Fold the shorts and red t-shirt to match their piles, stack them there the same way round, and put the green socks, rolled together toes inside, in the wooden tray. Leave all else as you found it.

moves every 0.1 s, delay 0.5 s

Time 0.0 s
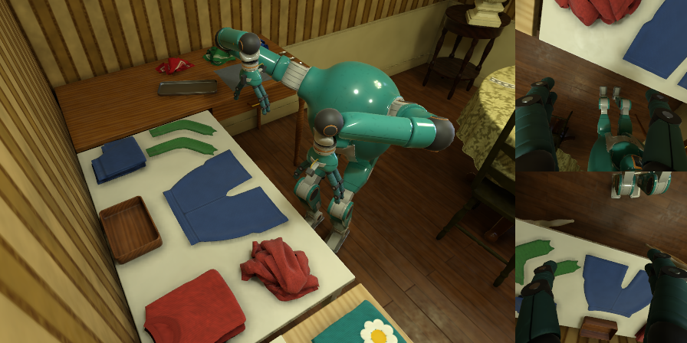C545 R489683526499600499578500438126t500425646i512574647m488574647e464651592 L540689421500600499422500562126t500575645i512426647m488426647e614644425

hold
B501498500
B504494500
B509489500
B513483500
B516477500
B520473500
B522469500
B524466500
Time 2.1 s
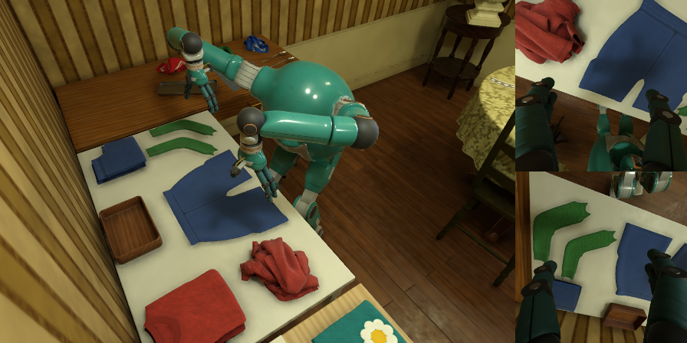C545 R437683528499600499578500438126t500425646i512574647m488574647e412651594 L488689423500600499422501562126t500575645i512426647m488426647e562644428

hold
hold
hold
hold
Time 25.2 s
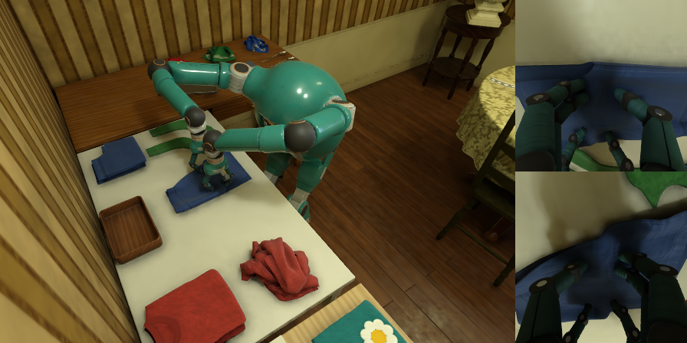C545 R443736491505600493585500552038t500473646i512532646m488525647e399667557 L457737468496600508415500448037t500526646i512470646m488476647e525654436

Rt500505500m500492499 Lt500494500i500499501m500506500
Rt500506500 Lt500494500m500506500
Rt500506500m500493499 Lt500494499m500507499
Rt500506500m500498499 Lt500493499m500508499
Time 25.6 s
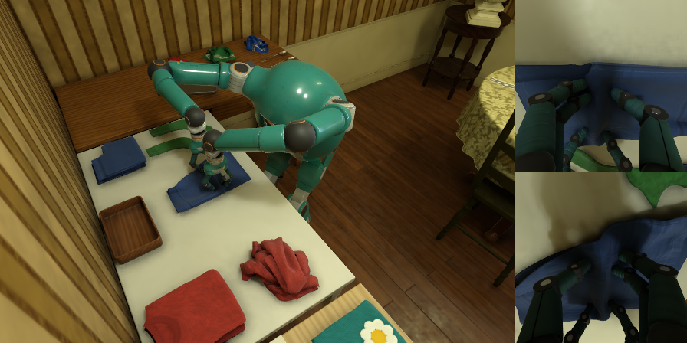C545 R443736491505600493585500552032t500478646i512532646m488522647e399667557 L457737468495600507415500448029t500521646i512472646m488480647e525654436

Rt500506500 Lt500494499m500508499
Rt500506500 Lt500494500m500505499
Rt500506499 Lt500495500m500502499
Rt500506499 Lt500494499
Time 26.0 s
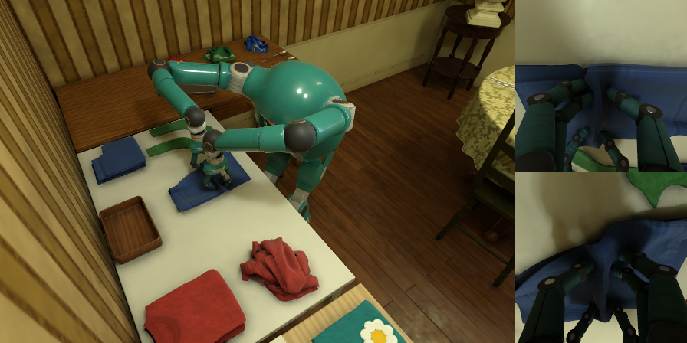C545 R443736491505600492585500552025t500483646i512531646m488519648e399667557 L457737468495600507415500448021t500516646i512471646m488484648e525654436

Rt500506499 Lt500494497i500504499m500509497
Rt500505500 Lt500483491i500514497m500518493
Rt500505500 Lt500475484i500522493m500526488
Rt500505500 Lt500474483i500522493m500527487
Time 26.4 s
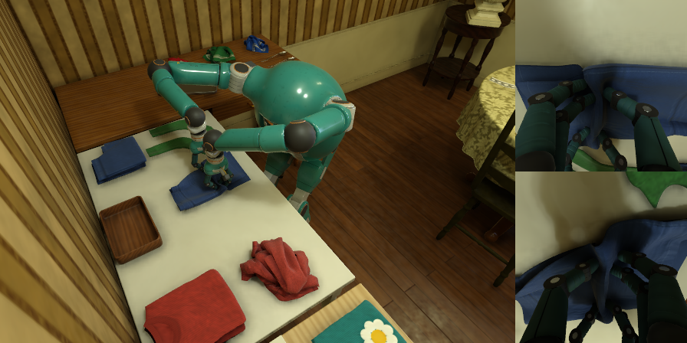C545 R443736491505600492585500552019t500489646i512532646m488519647e399667557 L457737468495600508415500448015t500511646i512472646m488486648e525654436

Rt500506497i500495500m500493498
Rt500517490i500485497m500483494
Rt500526483i500477494m500475490
Rt500526482i500478493m500474489
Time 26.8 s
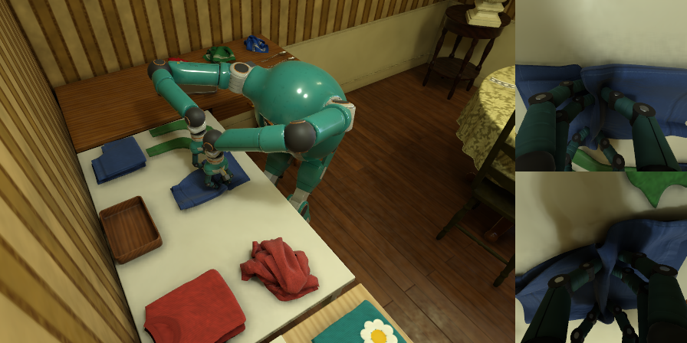C545 R443736491505600492585500552015t500494646i512532646m488520647e399667557 L457737468495600508415500448006t500505644i512477645m488487647e525654436

Rm500474489
hold
Ri500484495
hold
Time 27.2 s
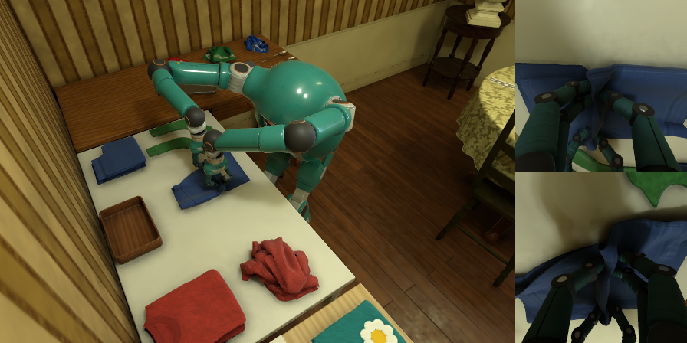C545 R443736491505600492585500552006t500499644i512526645m488518647e399667557 L457737468495600508415500448003t500504643i512482644m488487647e525654436

hold
hold
R499502501
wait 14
R499496501 L500497499
R499490501 L500490499e501492503
R499484500 L500483498
R500480500e502487503 L500479499m500528487
R500477501 L500477499
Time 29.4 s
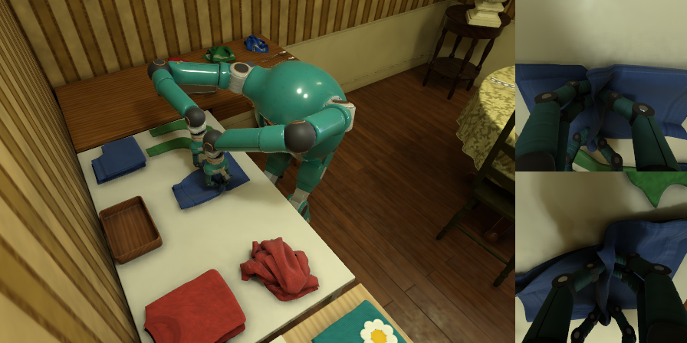C545 R443736491505600492585500552004t500499644i512522644m488518647e399667557 L457737468495600508415500448003t500504643i512482644m488487647e525654436

R499477501 L500476499
R499478500 L500477500t500475484
R500479500 L500478499
R500482500 L500482499
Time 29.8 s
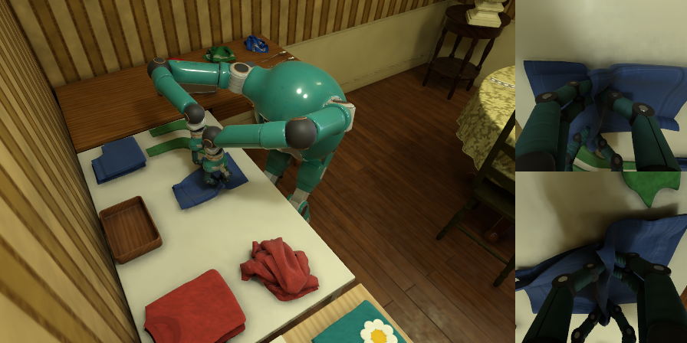C545 R443730491505600492585500552004t500499644i512521644m488518647e400664557 L457731468495600508415500448003t500504643i512483644m488487647e527650437

R500487500 L501486499m500528486
L500493500
R500498500
L500500500
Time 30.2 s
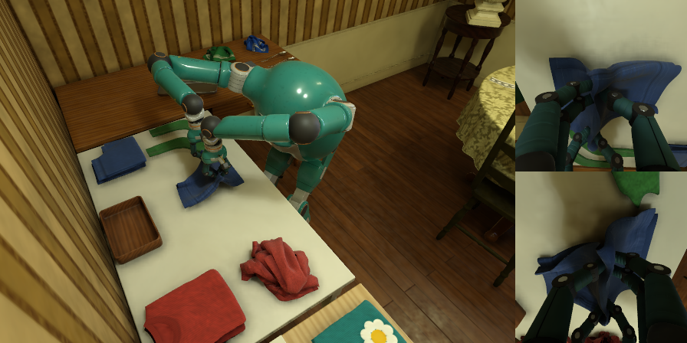C545 R443720491505600492585500552004t500499644i512521644m488518647e401660559 L457721468495600508415500448002t500504643i512483644m488487648e528646438

hold
hold
R499492501499500501500 L500492500499500501500
R499483500498500503500 L500483499498500503500
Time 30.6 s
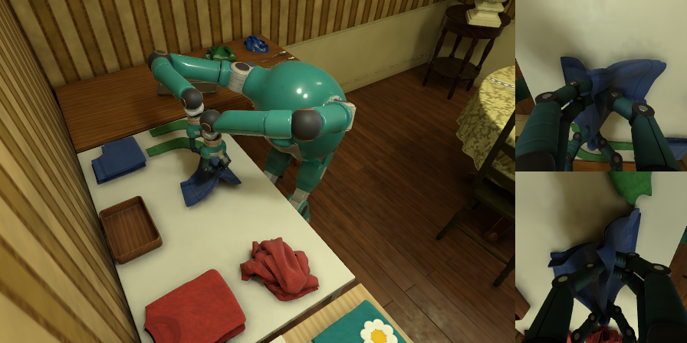C545 R443717491505600492585500552004t500499644i512521644m488518647e401659559 L457717468495600507415500448002t500504643i512483644m488487648e529644438

R499475500497500505500 L500474499497500505500
R498471499497500506500 L499470499497500505500
R497468498497501506500e506482502 L498468498496499506500
R496469498496501506500 L496468497496499506500
R495469497495500508500m500474489 L495468497495500508500e510490502
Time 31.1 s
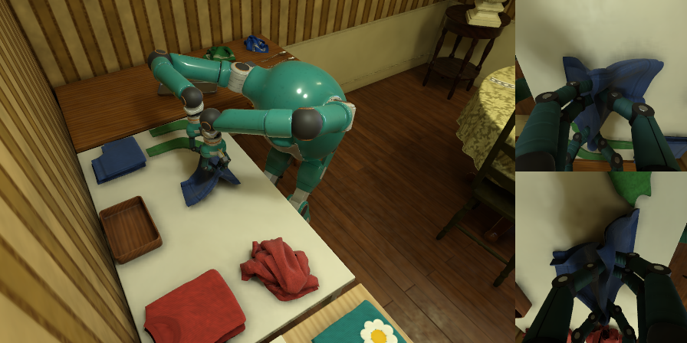C545 R443713491503600491585502552004t500499644i512521644m488518647e401657559 L457714468493600506415498448002t500504643i512483644m488487648e530643439

R493470496494500510500 L494469496494500510500e510497497
R491470494493501512500 L492471494493499511500e508500496
R489472492493501512500 L489473492493499511500e506498498
R489479493495500509500 L489479493494500509500e503499499
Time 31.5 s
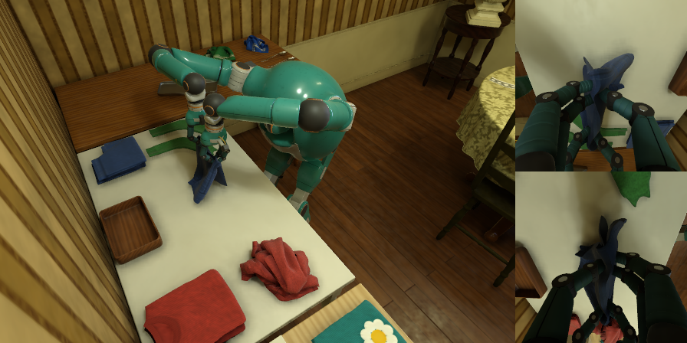C545 R442700490494599486585513551004t500499644i512521644m488518647e404651560 L456701467485599501416488448002t500504643i512483644m488487648e535636440

R491486495496500506500 L492485495496500507500e501503497
R495493498498500504500 L496493497e500504497
L499498499499500501500
hold
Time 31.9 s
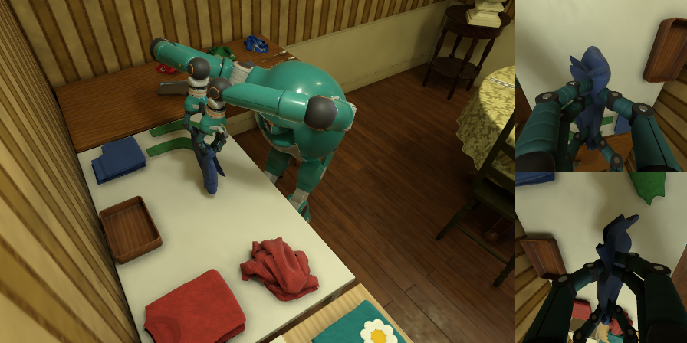C545 R438687487478595476582531548003t500499644i512521644m488518647e406646560 L452688464470595492419470449002t500504643i512483644m488487648e538635439

L500500500
hold
R500500500
hold
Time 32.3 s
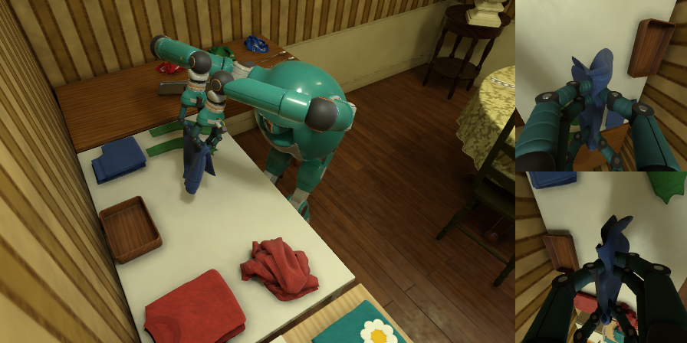C545 R435683486472592473580537547003t500499644i512521644m488518646e407644560 L449684463464592488421463450002t500504643i512483644m488487648e538636438

B500500499
B502498491
B506493477
B510488460
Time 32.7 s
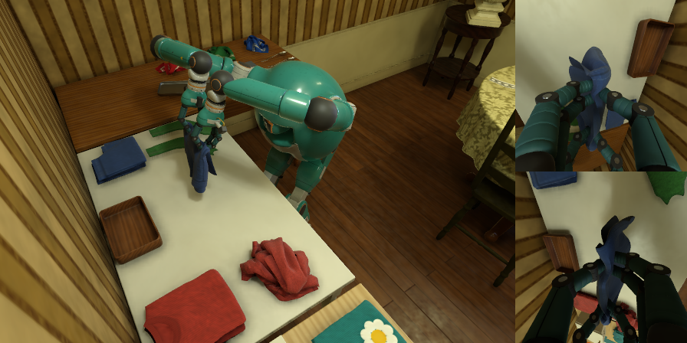C545 R435683486472592473580537547003t500499644i512521644m488518646e407644560 L449684463464592488421463451002t500504643i512483644m488487648e538636439

B513483446
B515480437
B516478432
B516479432
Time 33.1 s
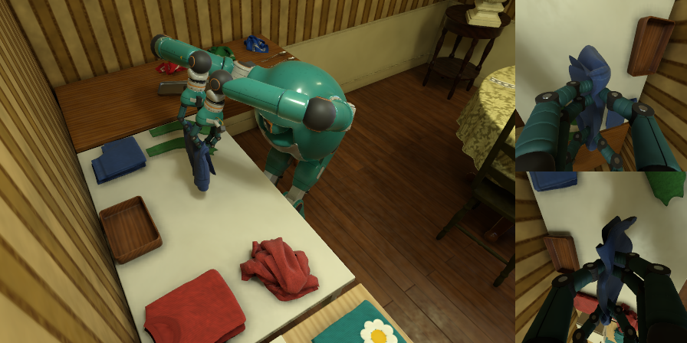C545 R432683489471592474581538545003t500499644i512521644m488518646e406644564 L445683466463592489420463453002t500504643i512483644m488487648e533636438

Rm500474489 B516480435
B514483445
B510487457
B506492473
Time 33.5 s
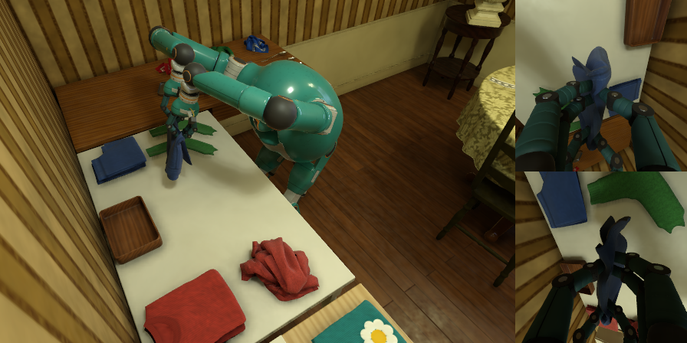C545 R411683510467592480588537529003t500499644i512521644m488518647e399644588 L420684485462592496413463468002t500504643i512483644m488487648e502636442

B502497489
hold
hold
hold
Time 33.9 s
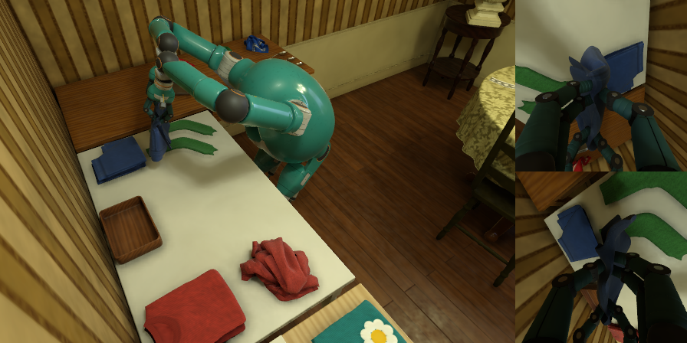C545 R395683533465592485592537514003t500499644i512521644m488518647e397644612 L400684506462593502409463483002t500504643i512483644m488487648e474636450

hold
hold
hold
hold
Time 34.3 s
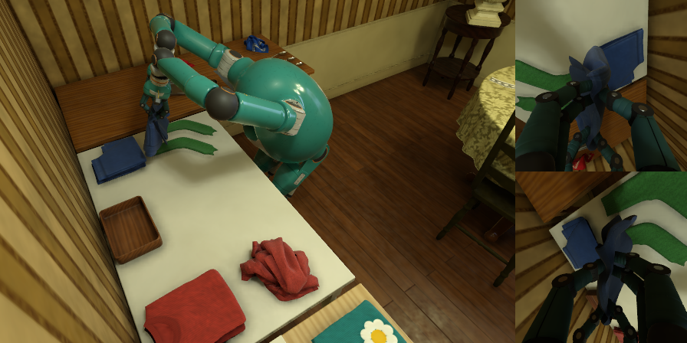C545 R395683535464592486592537512003t500499644i512521644m488518647e398644615 L399684509462592503408463485002t500504643i512483644m488487648e471636452

R500500500
hold
hold
hold
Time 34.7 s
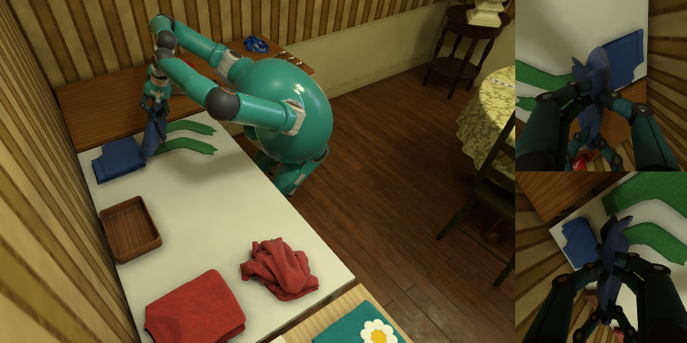C545 R395683535464592486592537512003t500499644i512521644m488518647e398644615 L399684509462592503408463485002t500504643i512483644m488487648e471636452

hold
hold
hold
hold
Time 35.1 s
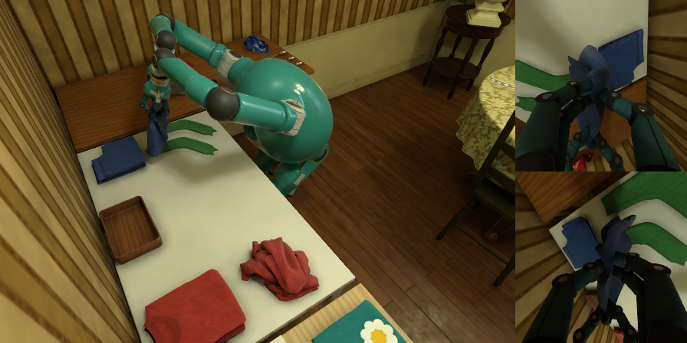C545 R395683535464592486592537512003t500499644i512521644m488518647e398644615 L399684509462592503408463485002t500504643i512483644m488487648e471636452

hold
hold
hold
hold
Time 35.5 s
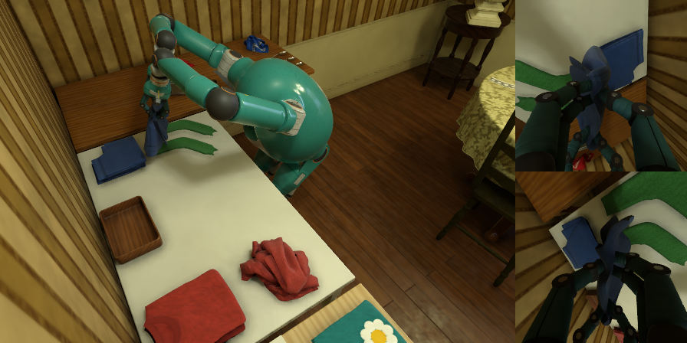C545 R395683535464592486592537512003t500499644i512521644m488518647e398644615 L399684509462592503408463485002t500504643i512483644m488487648e471636452

hold
hold
hold
hold
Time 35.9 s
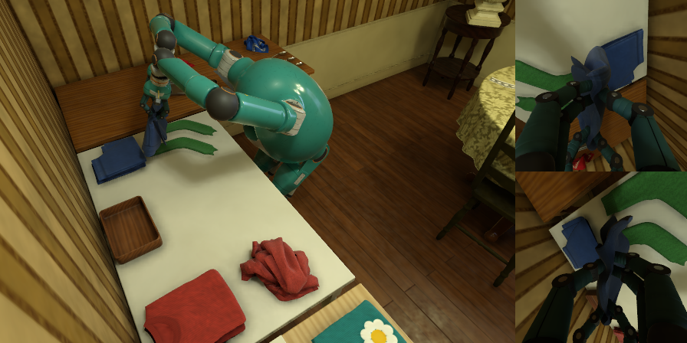C545 R395683535464592486592537512003t500499644i512521644m488518647e398644615 L399684509462592503408463485002t500504643i512483644m488487648e471636452

hold
hold
hold
hold
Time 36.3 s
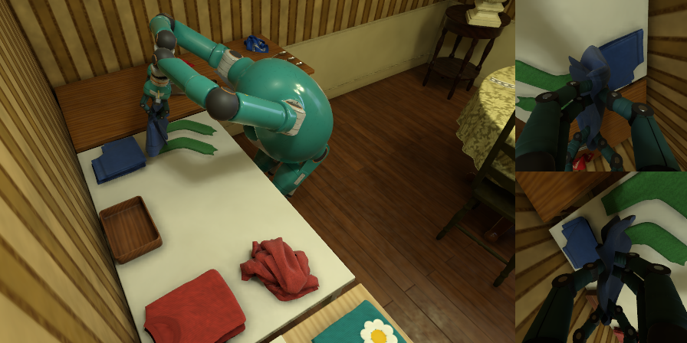C545 R395683535464592486592537512003t500499644i512521644m488518647e398644615 L399684509462592503408463485002t500504643i512483644m488487648e471636452

hold
hold
hold
hold
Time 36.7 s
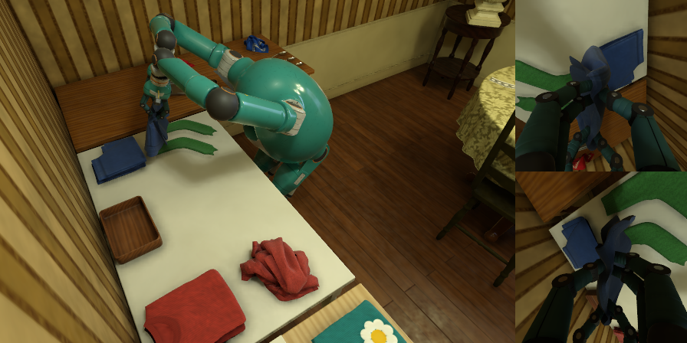C545 R395683535464592486592537512003t500499644i512521644m488518647e398644615 L399684509462592503408463485002t500504643i512483644m488487648e471636452

hold
hold
hold
hold
